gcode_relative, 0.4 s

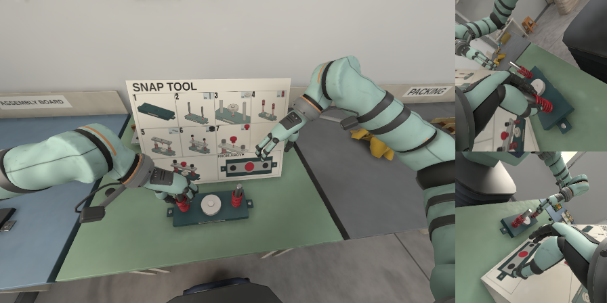R 463 -191 932, 0 0 -100, -24 97 0, 67, tips 12 -1 104, 18 79 106, 4 79 105. L 384 62 883, 0 -3 -100, 2 100 -3, 20, tips 13 -23 104, 18 -55 106, 3 -57 105. Base. Camera 221 -14 1243, 64 -13 -76, -15 -99 4

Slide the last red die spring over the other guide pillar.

T1 G91 G1 X0.0 Y0.0 Z0.0 A0.0 B0.0 C0.0 S67.2
T2 G91 G1 X0.0 Y-0.2 Z-6.0 A0.0 B0.0 C0.0 S5.1
